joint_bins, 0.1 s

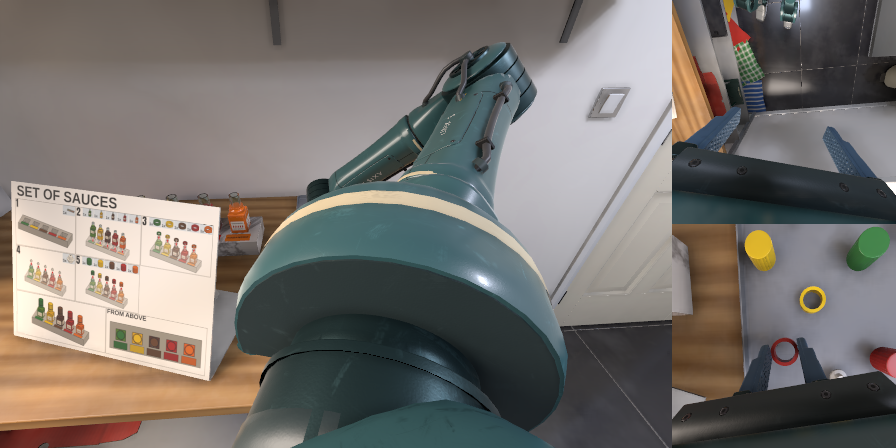R joints 47 114 -90 114 -117 40 82, 226 -608 906, 17 -31 -94, -88 -47 -1, 34. L joints 135 35 -113 86 125 -98 46, 459 189 1254, 0 0 -100, 0 100 0, 110. Torso joints 454. Base. Head -76 36. Camera 51 -85 1398, 20 -78 -59, -97 -25 0

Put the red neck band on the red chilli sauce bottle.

129 125 140 124 138 138 116 57 128 128 128 128 128 128 128 255 128 128 128 128 128 128
